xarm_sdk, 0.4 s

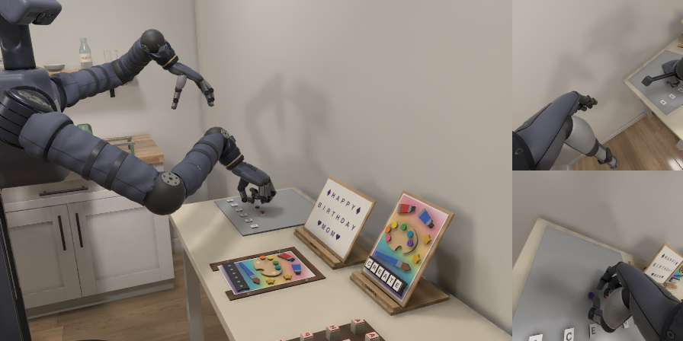R 617 -103 18, 0 0 -100, 90 -43 0, 6, tips 18 31 107, 18 62 108, 6 43 74, -10 40 66, -22 39 60. L 498 168 280, 0 0 -100, -100 0 0, 96, tips 15 12 123, 21 -106 124, 4 -106 125, -13 -107 122, -28 -104 102. Camera 254 -1282 495, 28 91 -29, 95 -30 -4
right.set_servo_cartesian([617.2, -103.0, 17.8, 179.9, 0.1, 64.6])
right.set_gripper_position(57)
right.move_thumb(17.6, 31.3, 106.6)
right.move_index(18.1, 62.5, 108.1)
right.move_middle(6.4, 43.1, 74.2)
right.move_ring(-10.0, 40.2, 66.0)
right.move_little(-21.7, 39.1, 59.9)
left.set_servo_cartesian([498.5, 168.5, 280.0, 180.0, 0.0, -90.0])
left.set_gripper_position(850)
left.move_thumb(15.1, 12.0, 123.1)
left.move_index(21.1, -105.7, 124.2)
left.move_middle(4.0, -106.2, 125.3)
left.move_ring(-12.5, -106.9, 121.6)
left.move_little(-28.1, -104.4, 102.2)

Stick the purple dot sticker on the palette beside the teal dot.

right.set_servo_cartesian([619.2, -96.1, 2.3, 179.7, -0.3, 62.9])
right.set_gripper_position(59)
right.move_thumb(17.6, 31.2, 106.7)
right.move_index(18.0, 62.7, 108.4)
right.move_middle(6.4, 43.1, 74.3)
right.move_ring(-10.0, 40.2, 66.1)
right.move_little(-21.5, 39.1, 60.0)
left.set_servo_cartesian([498.1, 167.8, 280.0, 180.0, 0.0, -90.0])
